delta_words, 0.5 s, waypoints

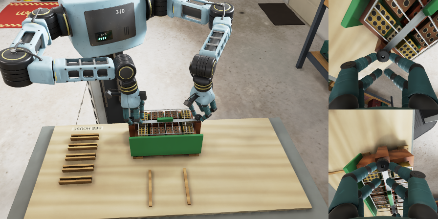R -102 691 711, 10 99 -1, 13 0 99, 20, tips 18 -19 131, 19 17 131, -19 13 129, -19 -13 129. L 142 692 741, 7 99 8, -71 0 71, 19, tips 19 17 131, 19 -18 131, -19 -9 128, -19 10 129. Base. Camera 1681, 0 67 74, 100 0 0

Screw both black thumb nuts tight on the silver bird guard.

R left 9 near 13 cw 53 close 15t500507498i499494498m500499500r500501500 L right 4 near 16 cw 53 close 14t500498499i500504499m500497501r500504501 B500500500
